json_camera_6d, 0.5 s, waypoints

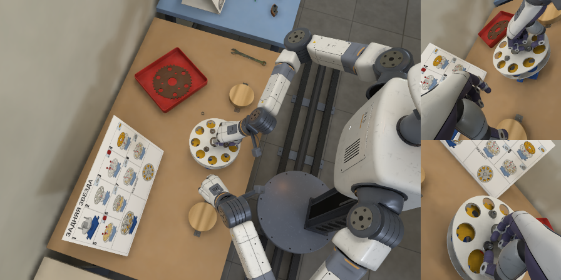R 60 17 1292, -3 35 94, -100 -2 -3, 9, tips 18 30 107, 18 64 108, 7 44 74, -10 40 66, -21 39 60. L 17 174 1137, -4 35 94, 53 80 -28, 49, tips 15 -3 124, 15 -91 125, 6 -44 74, -10 -40 66, -22 -39 60. Base. Camera 1321, 4 -35 -94
{"right": {"position": [0.060, 0.017, 1.292], "rotation": [-0.004, 0.938, -0.346, -0.999, -0.016, -0.030], "gripper": 0.009, "thumb": [0.018, 0.030, 0.107], "index": [0.018, 0.064, 0.108], "middle": [0.007, 0.044, 0.074], "ring": [-0.010, 0.040, 0.066], "little": [-0.021, 0.039, 0.060]}, "left": {"position": [0.017, 0.174, 1.137], "rotation": [0.845, -0.488, 0.216, 0.533, 0.798, -0.281], "gripper": 0.049, "thumb": [0.015, -0.003, 0.124], "index": [0.015, -0.091, 0.125], "middle": [0.006, -0.044, 0.074], "ring": [-0.010, -0.040, 0.066], "little": [-0.022, -0.039, 0.060]}, "base": [0.000, 0.000, 0.000]}

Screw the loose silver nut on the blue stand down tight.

{"right": {"position": [0.060, 0.019, 1.293], "rotation": [0.520, 0.809, -0.275, -0.854, 0.480, -0.203], "gripper": 0.009, "thumb": [0.018, 0.030, 0.107], "index": [0.018, 0.064, 0.108], "middle": [0.007, 0.044, 0.074], "ring": [-0.010, 0.040, 0.066], "little": [-0.021, 0.039, 0.060]}, "left": {"position": [0.017, 0.174, 1.137], "rotation": [0.846, -0.488, 0.216, 0.533, 0.798, -0.281], "gripper": 0.050, "thumb": [0.015, -0.003, 0.124], "index": [0.015, -0.091, 0.125], "middle": [0.006, -0.044, 0.074], "ring": [-0.010, -0.041, 0.065], "little": [-0.022, -0.039, 0.060]}, "base": [0.000, 0.000, 0.000]}
